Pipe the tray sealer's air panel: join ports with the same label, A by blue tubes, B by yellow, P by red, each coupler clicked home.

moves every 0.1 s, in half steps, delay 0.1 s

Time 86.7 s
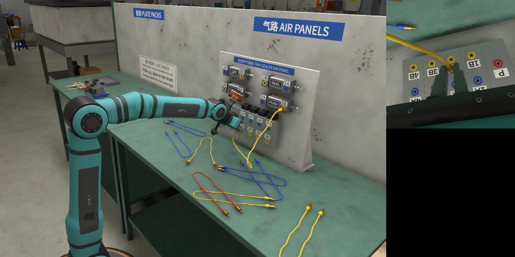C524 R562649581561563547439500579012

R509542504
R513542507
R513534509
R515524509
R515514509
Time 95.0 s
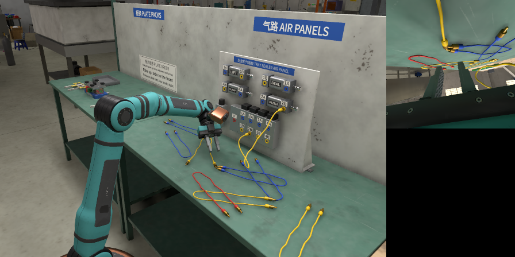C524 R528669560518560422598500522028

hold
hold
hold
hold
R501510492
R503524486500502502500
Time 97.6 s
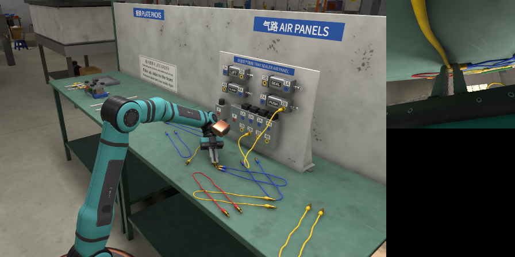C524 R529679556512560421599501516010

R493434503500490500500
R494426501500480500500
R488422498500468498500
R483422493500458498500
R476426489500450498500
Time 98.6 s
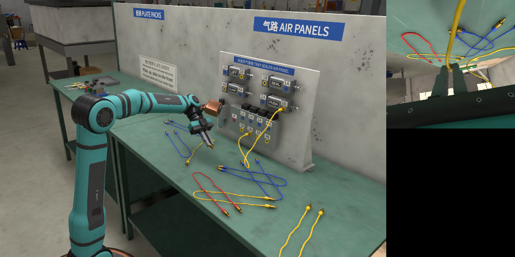C524 R521655554547560435581501559010

R454448475500446500500
R462446485500448498500
R488452508502448498500
R518460532502448500500
R543476551502448500500
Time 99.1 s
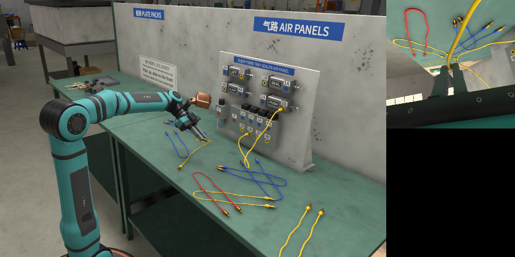C524 R515645551567560456555501584010

R556486559500448500500
R562492561500446498500
R562496561500446498500
R562500561502446498500
R562502561502446498500
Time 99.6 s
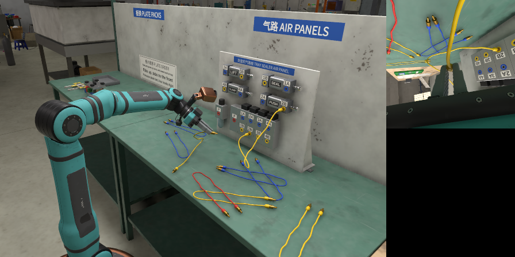C524 R526643563578560482521502598010

R562504561502446498500
R560504560502446498500
R560506560502448498500
R560508560502448498500
R560510560502448500500
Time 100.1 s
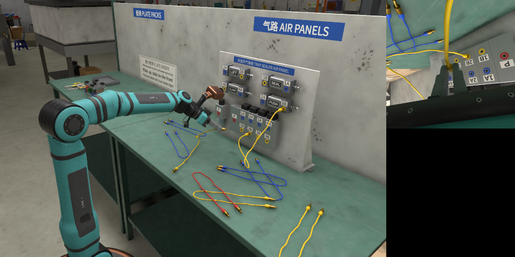C524 R539645577579560514481501598010

R558512558502446500500
R557514556502446500500
R555514553502448498500
R548512546502454498500
R540510536502462498500
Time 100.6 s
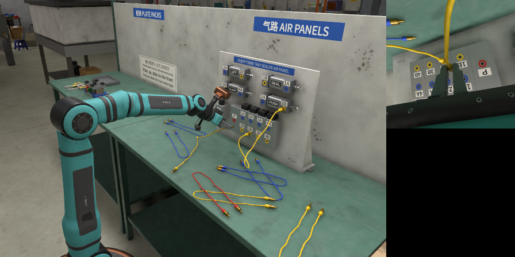C524 R550648589569560541448501585010

R525504521502476498500
hold
hold
hold
hold
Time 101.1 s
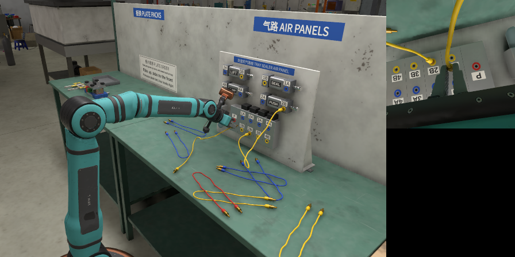C524 R553649592564559549439501579010

hold
hold
hold
hold
hold
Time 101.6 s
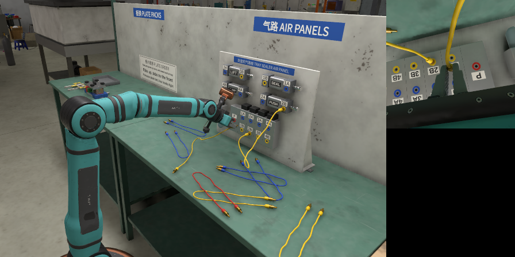C524 R553649592564559549439501579010

hold
hold
hold
hold
hold
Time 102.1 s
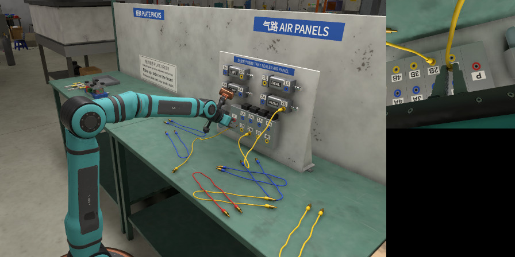C524 R553649592564559549439501579010

hold
hold
hold
hold
hold
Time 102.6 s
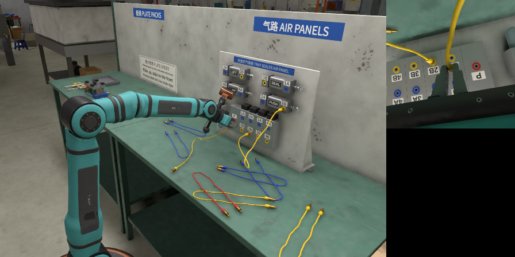C524 R553649592564559549439501579010

R502512502
R503526505
R509538508
R511540508502498500500
R513532509
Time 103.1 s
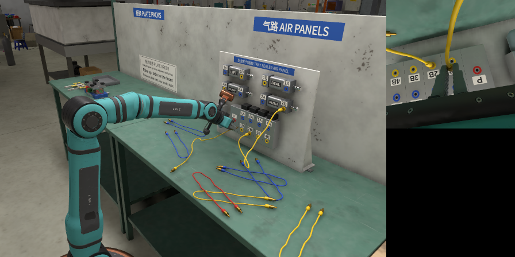C524 R554653593564559549439501579010

R515524509
R514514511
R514506511
R513500509
R513498509
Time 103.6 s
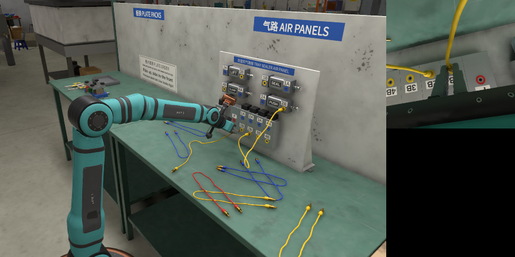C524 R557658595564559550438500579010

R513496509
R513496509
R513496509
R511496506
R507498505
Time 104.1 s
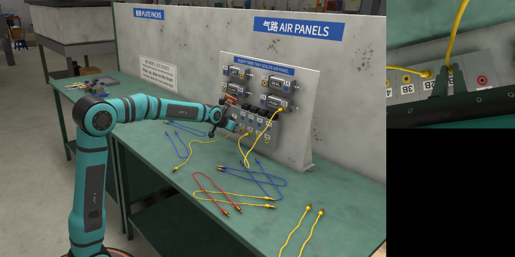C524 R560657597564559550439500579010

hold
hold
hold
hold
hold
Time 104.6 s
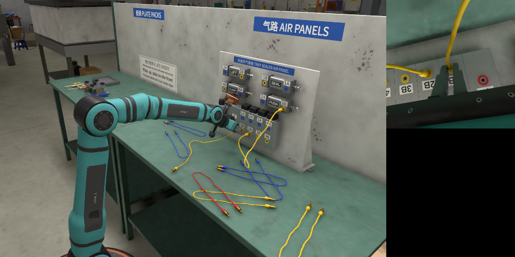C524 R561657598564559550439500579010

R502498500
R506498503
R509500506
R514500511
R518502514
R519504516
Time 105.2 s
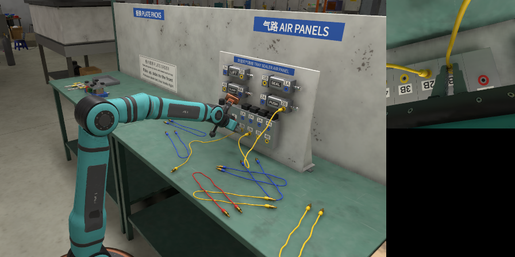C524 R561657598563560549438500579010

R519504516
hold
hold
hold
hold
hold
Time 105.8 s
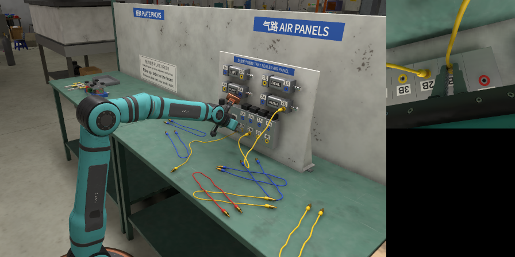C524 R562657599563560549439500579010

hold
hold
R504500503
R496496497
R494496497
hold
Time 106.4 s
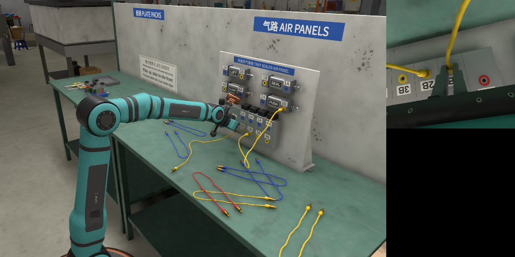C524 R562657599564559550439500579010

hold
hold
hold
hold
hold
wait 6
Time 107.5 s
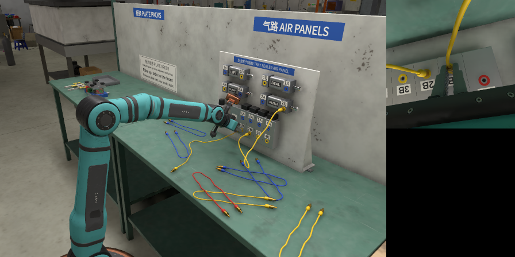C524 R562657599564559550439500579010

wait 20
R495496495
hold
hold
hold
hold
hold
R494496497500500502518
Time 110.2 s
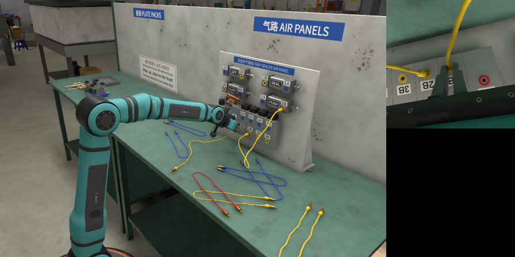C524 R562657599564558550439500579010

hold
hold
hold
R493492493
R479478482
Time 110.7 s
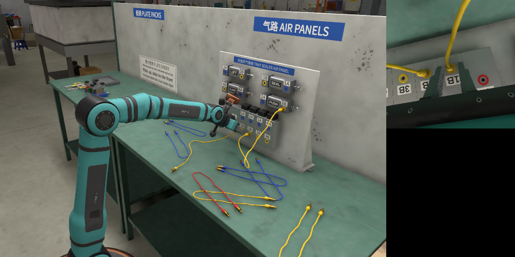C524 R562657599563559550439500579028

R458460462
R439442437
R429434415
R428436397500498500500
R433442383500496500500
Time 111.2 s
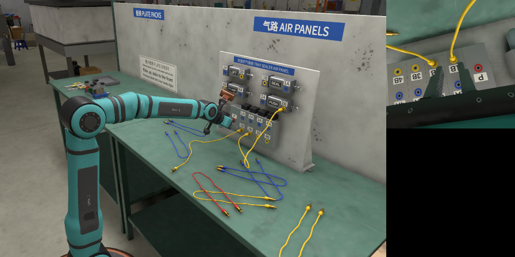C524 R550646584563559550438500579028

R441452373
R448460366500494500500
R455466363500494500500
R459472360498494500500
R464476359498494500500
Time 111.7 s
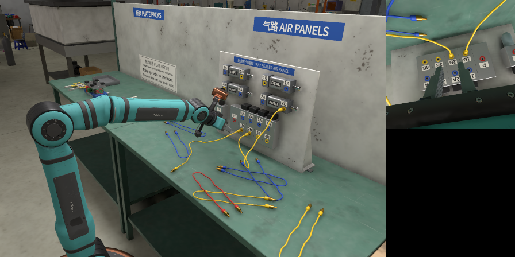C524 R541640560562559553435500576028

R466480357498494502500
R470484356500494502500
R473484354500494502500
R479488355500494500500
R485488355498494500500
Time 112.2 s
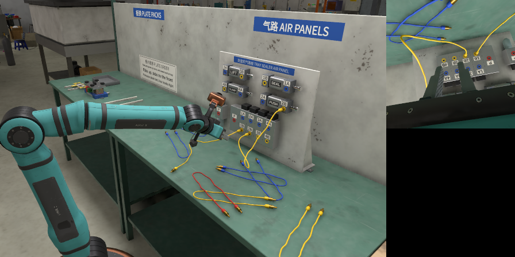C524 R535637532559559555432499573028

R497494355498494500500
R511498356498494500500
R529504359498494502500
R548508365498494502500
R569514375500494502500
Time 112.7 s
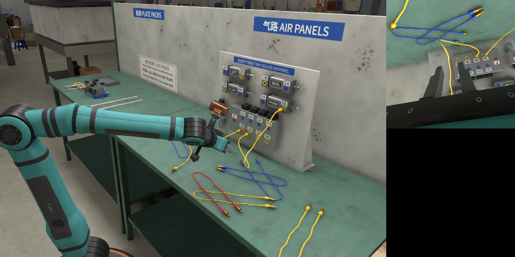C524 R540637501556559558428500570028

R589522387500494500500
R604528402500494500500
R616530416498494500500
R623534432498494502500
R629536445498494500500
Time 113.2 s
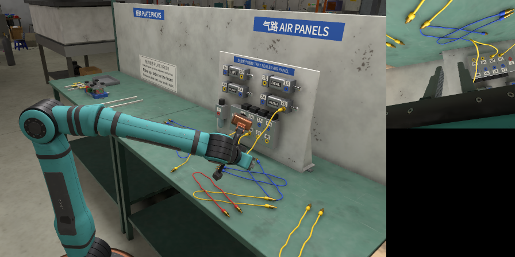C524 R559642484553560560425500566028

R631538456500494500500
R633540462500494500500
R633542464
R633548466498494500500
R628554469500494500500
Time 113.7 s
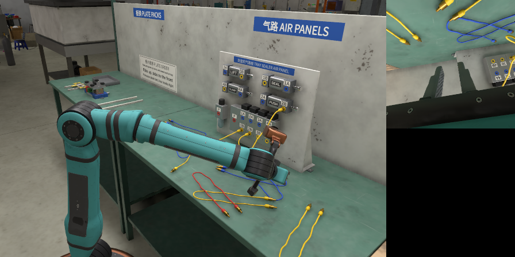C524 R586650476550560562423499563028

R623564476500494500500
R615576483500494498500
R598582490500494498500
R567580499
R536564505
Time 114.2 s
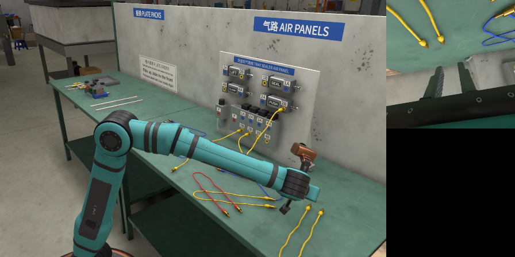C524 R608666473547560564420499560028

R513538507
hold
R500504502498498500500
hold
hold
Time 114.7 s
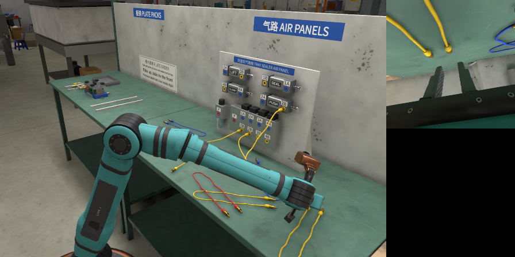C524 R610671473547560565419500559028

R501510506500500500500
R504524513500502500500
R507540518
R506546520
R505544515500502500500
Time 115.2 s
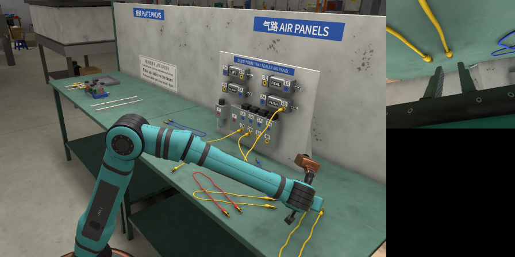C524 R611676475547560564420500559028

R504536511
R501524506
R499516504
hold
hold
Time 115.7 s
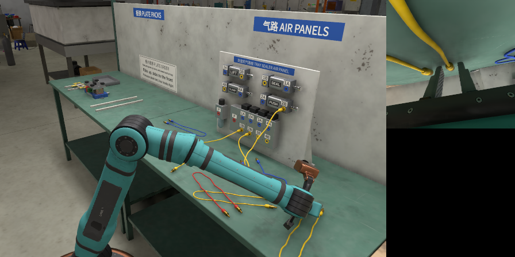C524 R612682477548560564420500560028

hold
R498496500500500498472
hold
hold
R498498502
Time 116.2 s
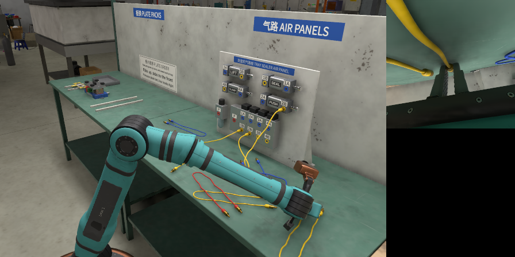C524 R612682476548560564420500560011

hold
hold
hold
R493480495
R484462489
R465438491
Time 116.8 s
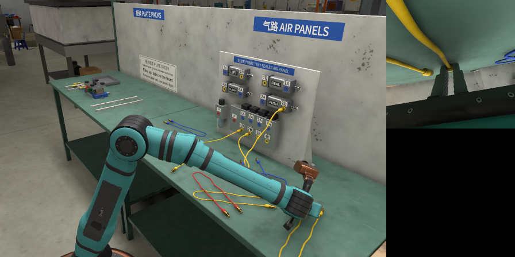C524 R611680476548560564420500560011

R443422499
R420408511
R404402523
R395400529
R389402536
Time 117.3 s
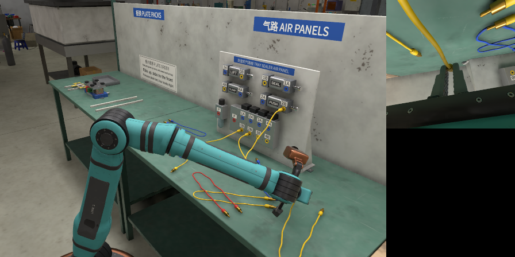C524 R597663478548560564420500560011

R388408542
R387412548
R387420558
R387428568
R389438581498502500500
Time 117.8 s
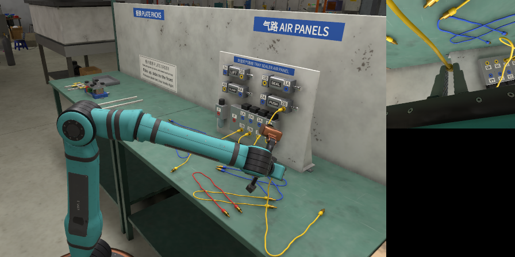C524 R572645489548560564420500560012

R391448589498504500500
R396460598498508498500
R399470605499508496500
R405476612497510495500
R413478616497510493500
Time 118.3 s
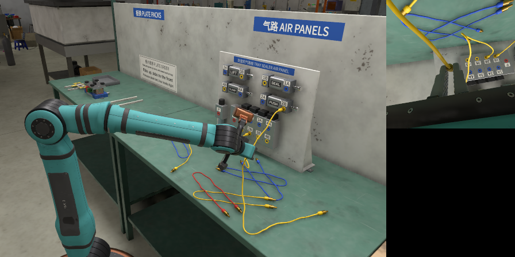C524 R554639507552560560423503564012

R426472620497512493500
R446466624497510493500
R489458622497510495500
R531460616499510496500
R567488608499512496500
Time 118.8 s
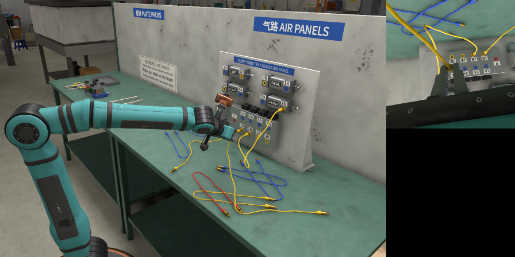C524 R546633531559560554429507570012

R583520599499512494500
R586550592497512493500
R589566586497510493500
R594566585497510493500
R597560581497510493500
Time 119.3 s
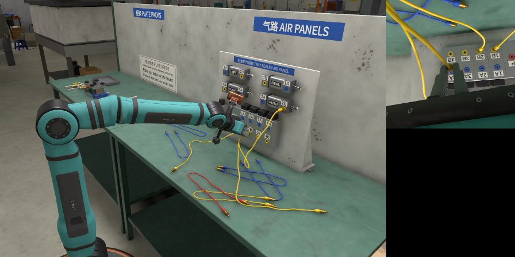C524 R564642550565559548435511575012

R588546572497510493500
R571532556497508495500
R544516535
hold
R506500503500502498500
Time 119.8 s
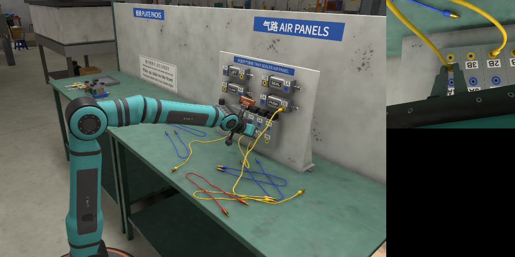C524 R578649561569558544439514578012

R500498498
hold
hold
hold
hold
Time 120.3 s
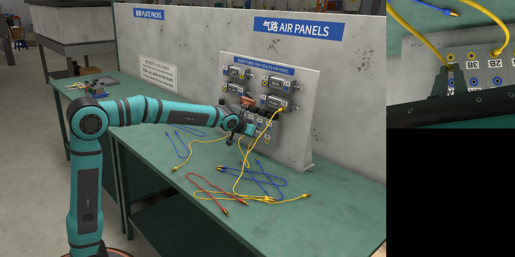C524 R578649561569558543439514578012

hold
hold
hold
hold
hold
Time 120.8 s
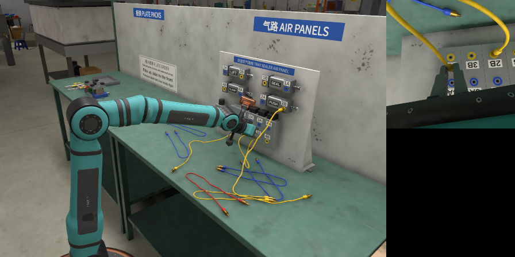C524 R578649561569558543439514578012

hold
hold
hold
hold
hold
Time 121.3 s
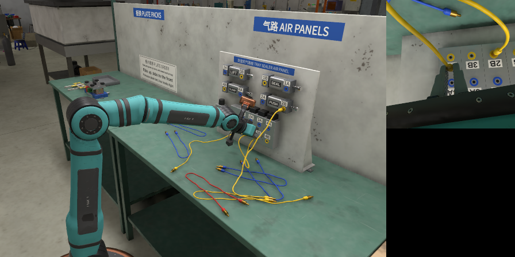C524 R578649561569558543439514578012

hold
hold
hold
R502512498
R507528497502500498500
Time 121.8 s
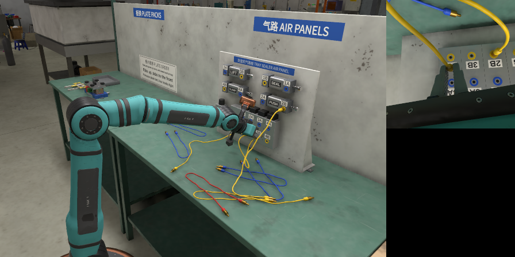C524 R578649561569558543439514578012

R513540498
R516540501502500498500
R517532505
R517522509502500498500
R514512511
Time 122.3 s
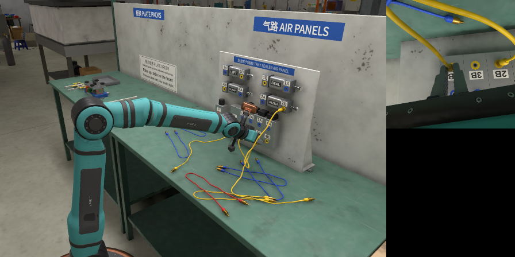C524 R581656561570557544439514578012

R514506511
R514502511
R515498509
R513496509
R511496508
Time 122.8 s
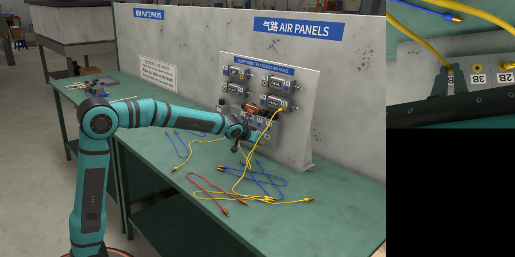C524 R585658564570556544439513578012

R511498508
R511498508
R509498506
R507498503500500498500
R506498503
